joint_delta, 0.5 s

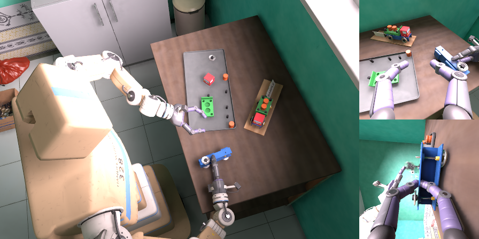R joints 42 23 -106 48 42 48 -109, 426 -56 52, 27 96 0, 2 -1 -100, 0, tips 0 -6 145, 0 7 146. L joints 33 36 -74 120 12 -57 136, 438 80 125, 75 -41 -52, -48 -88 -1, 46, tips 0 32 146, 0 -31 147. Torso joints 538. Base. Camera 222 -399 1257, 11 42 -90, 93 -37 -6

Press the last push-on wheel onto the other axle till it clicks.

Rt500520489i500467477 L478612556443521583569499t500499501i500500500 B500500500
